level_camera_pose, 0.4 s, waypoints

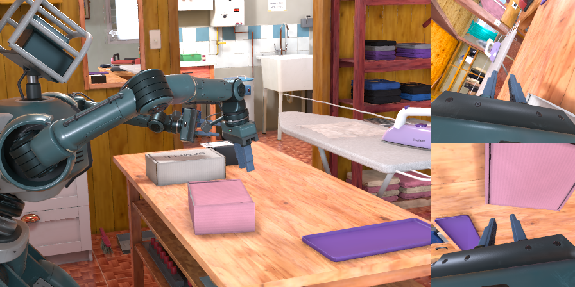R 71 404 1654, 18 98 9, -45 0 89, 30. L -6 396 2149, 98 13 -14, -17 94 -30, 25. Base. Camera 577, -1 20 98, 100 3 0
R518601664518598509455500589030 L498599787598513486483594470025 B500500500

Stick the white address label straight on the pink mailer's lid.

L487601824600504495496599486025
